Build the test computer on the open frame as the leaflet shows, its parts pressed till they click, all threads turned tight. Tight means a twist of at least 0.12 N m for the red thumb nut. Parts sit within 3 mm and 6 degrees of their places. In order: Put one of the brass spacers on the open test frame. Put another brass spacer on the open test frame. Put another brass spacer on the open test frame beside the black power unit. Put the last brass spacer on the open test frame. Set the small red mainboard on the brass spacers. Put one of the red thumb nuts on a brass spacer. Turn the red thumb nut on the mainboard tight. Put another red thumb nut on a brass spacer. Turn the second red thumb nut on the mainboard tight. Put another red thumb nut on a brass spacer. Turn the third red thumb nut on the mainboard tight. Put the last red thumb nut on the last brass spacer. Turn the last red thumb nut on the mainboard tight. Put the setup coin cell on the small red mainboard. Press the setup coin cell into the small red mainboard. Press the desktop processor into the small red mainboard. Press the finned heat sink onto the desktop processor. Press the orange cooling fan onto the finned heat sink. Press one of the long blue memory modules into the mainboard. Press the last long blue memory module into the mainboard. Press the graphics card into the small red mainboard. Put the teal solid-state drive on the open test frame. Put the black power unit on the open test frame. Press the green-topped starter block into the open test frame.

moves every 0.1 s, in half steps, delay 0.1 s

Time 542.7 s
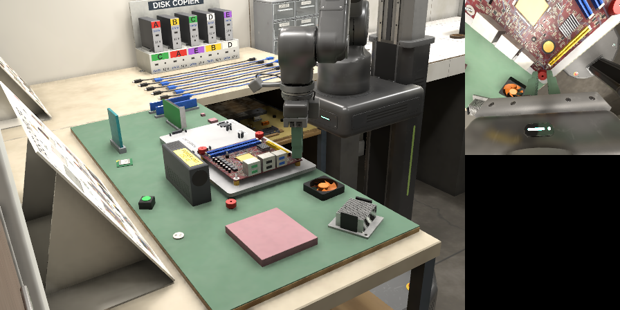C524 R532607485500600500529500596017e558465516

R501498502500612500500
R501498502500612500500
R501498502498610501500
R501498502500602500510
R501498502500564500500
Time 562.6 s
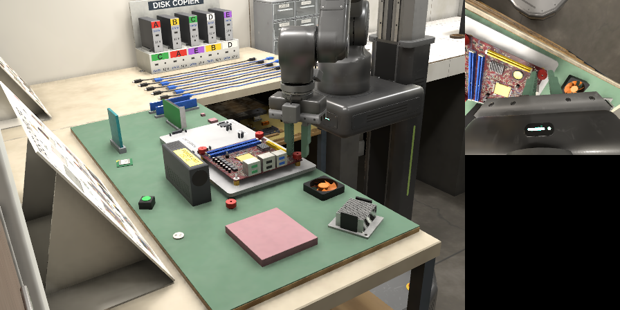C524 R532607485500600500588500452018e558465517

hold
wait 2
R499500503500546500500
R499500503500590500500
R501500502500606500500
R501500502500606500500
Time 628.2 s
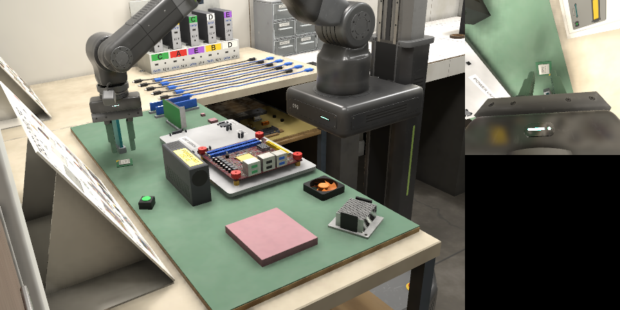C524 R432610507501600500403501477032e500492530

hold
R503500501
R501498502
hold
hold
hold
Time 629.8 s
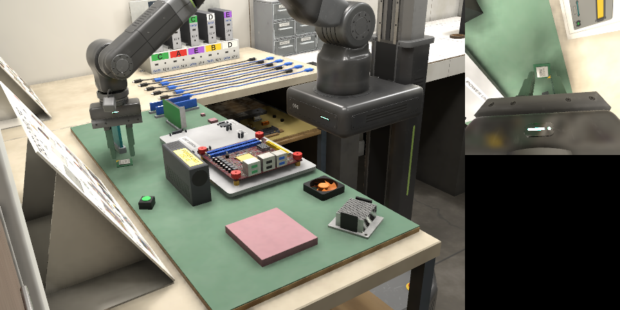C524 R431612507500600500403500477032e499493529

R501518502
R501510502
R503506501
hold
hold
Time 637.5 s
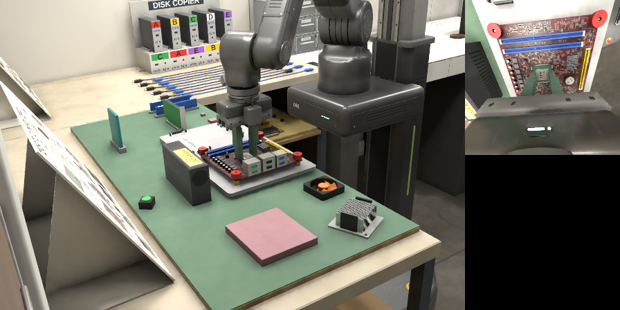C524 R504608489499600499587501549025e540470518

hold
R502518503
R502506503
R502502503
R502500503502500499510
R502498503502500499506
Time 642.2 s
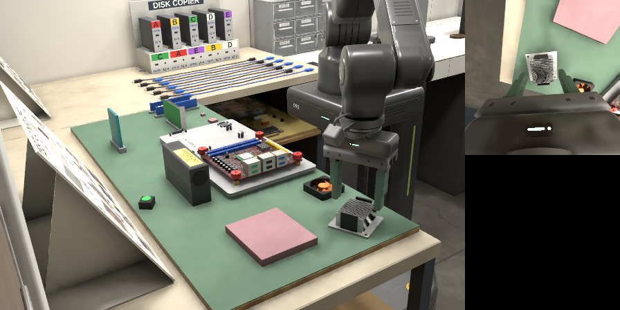C524 R551606430500600500419500559066e571484494

R499526503
R501520502
R501510502
hold
hold
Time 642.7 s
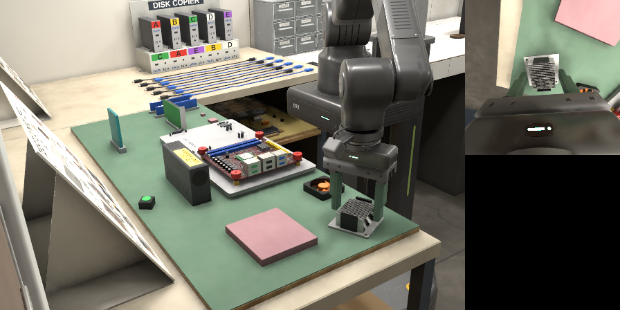C524 R551612429500600500419500559066e571487492

R499498503500498500460
R501498502500498500460
R501498502500500500460
hold
R499500503500500500460
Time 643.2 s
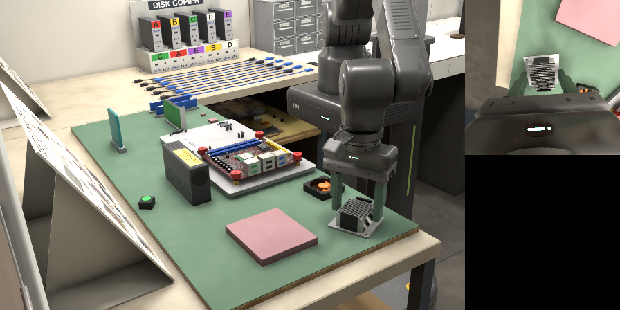C524 R551612429500600500419500559053e571487492

R499500503500500500490
R499500503500500500490
R499500503500500500490
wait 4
R501486502
R499470503
R494446510498498501500
R485428522498492501500
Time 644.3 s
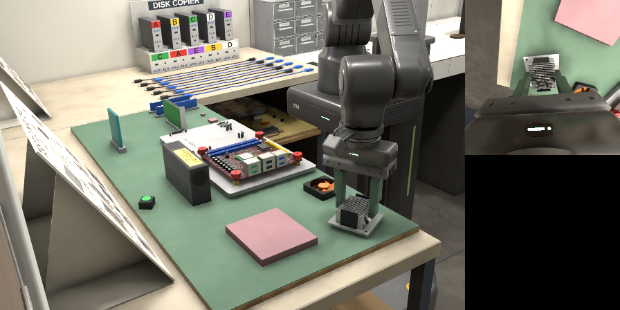C524 R551609430500600500419500559049e571485493

R470428540500484500500
R457440554502476499500
R451460563500470500500
R447476569500466500500
R449488568500462500500
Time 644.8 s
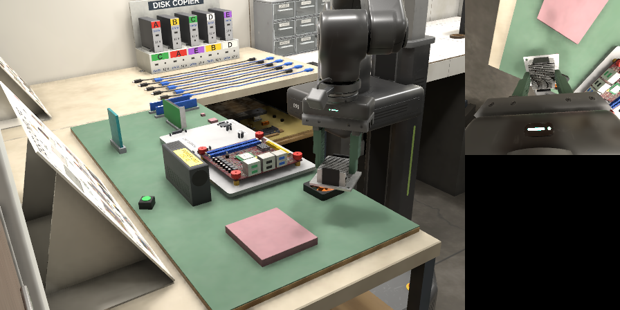C524 R542594441500600500410500544049e566473505

R451492563500462500500
R454494561501462502500
R456492560501462502500
R456494560500462500500
R455494558500462500500
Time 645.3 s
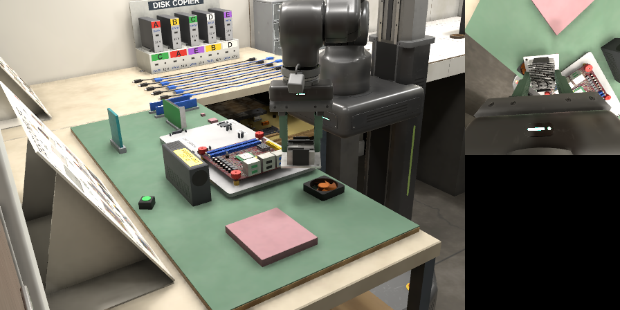C524 R528591459500600500400500505049e558465516

R453494559500462500500
R452492562500462500500
R450494566500462500500
R448498567501464502500
R449506568501466502500
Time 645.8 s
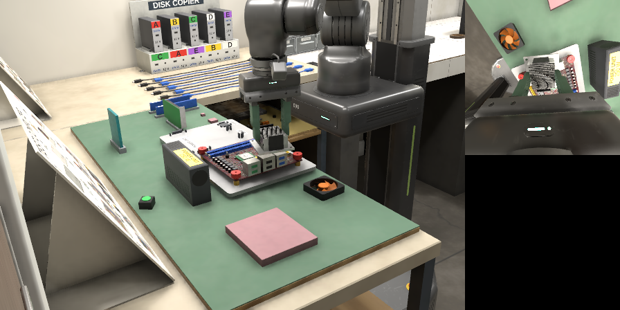C524 R516590474501600500404500473049e553462523

R452516565500470500500
R462528550500478500500
R478536534501486502500
R491530517
R497518506
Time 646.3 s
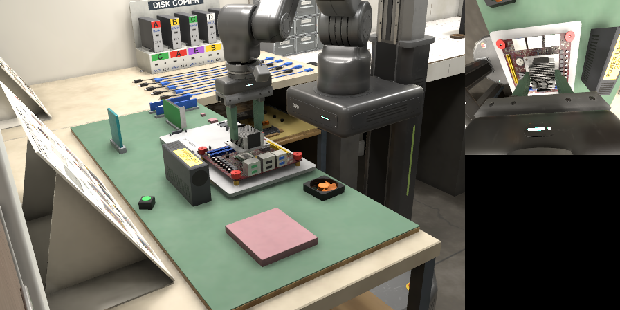C524 R505597488500600500413500451049e545463525

R499508503
hold
hold
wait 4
R501500502
R501502502
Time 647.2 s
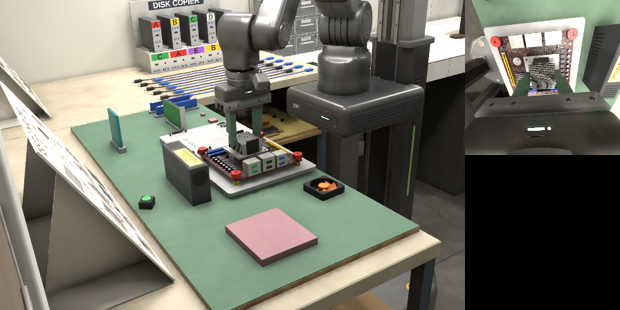C524 R504599489500600500413500451049e544465524

R503506501
R502508503
R502508503
R501506502
R501506502
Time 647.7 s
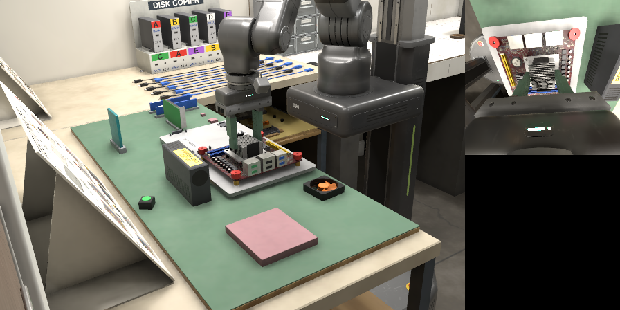C524 R504602489500600500413500451049e543466522

R501504502
hold
hold
R501506502
R501510502
R501518502
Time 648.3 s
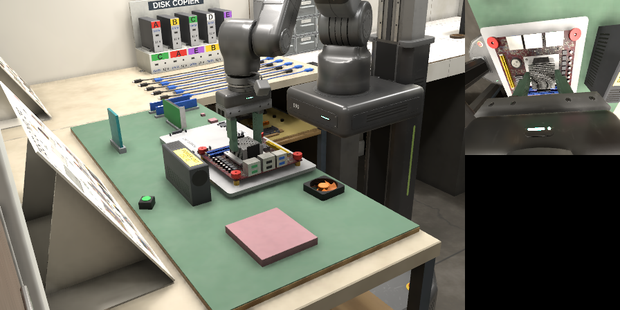C524 R504603489500600500413500451049e543466522

R501524502
R501526502
R501528502
R501530502
hold
hold
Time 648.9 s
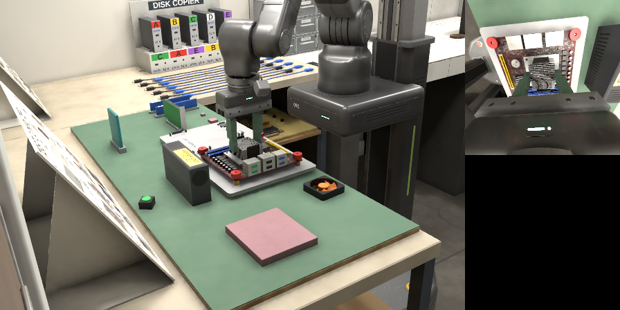C524 R504603489499600500413499451049e542467521

R501516502
R501504502
R501500502
R501498502499500498511
hold
hold
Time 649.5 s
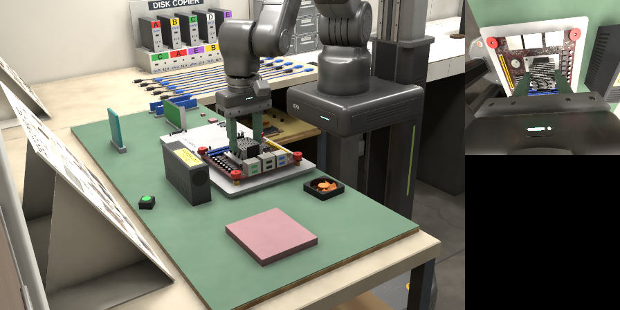C524 R504603489500600500413500451049e543466522

hold
hold
hold
hold
hold
R501486502
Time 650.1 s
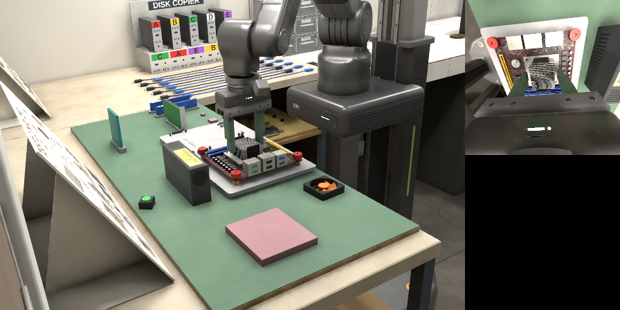C524 R504603489500600500413500451060e543466522

R503474501
R510462497
R519458489
R539470475500498500500
R558488460500496500516
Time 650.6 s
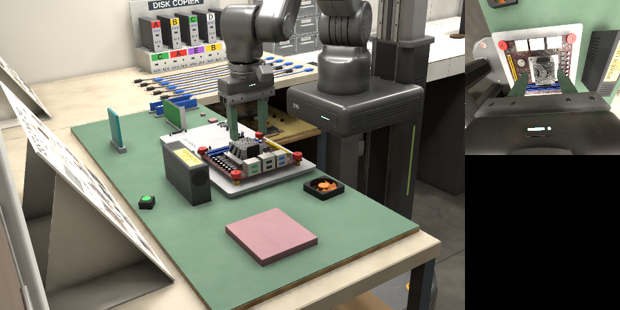C524 R507595487500600499413500451060e546463526

R571508448500496500500
R580522443500496500500
R584528441500496500500
R582530442500496500500
R574534448500496500500
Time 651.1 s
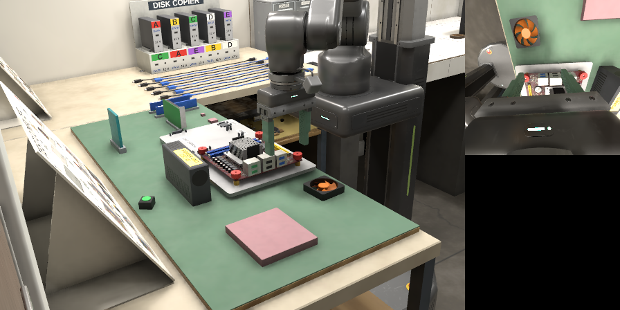C524 R527599471500600500415500447076e557464518

R565534453499496498500
R551532464
R536530475
R521524488
R507516496
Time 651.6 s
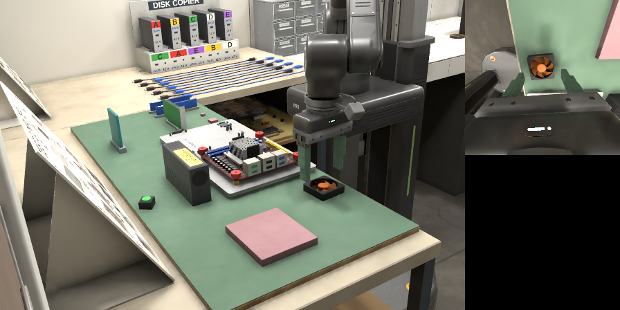C524 R542608461500600500416500445076e564471507

R501508502
hold
hold
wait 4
R501510502
R501520502
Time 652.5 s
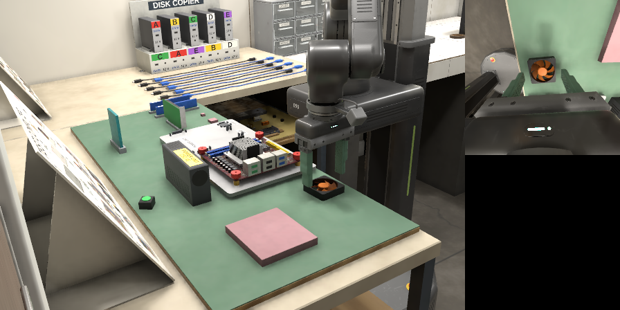C524 R542610460500600500416500445076e565473505

R500520500500498500500
R500516500
R499512503
R500506504
hold
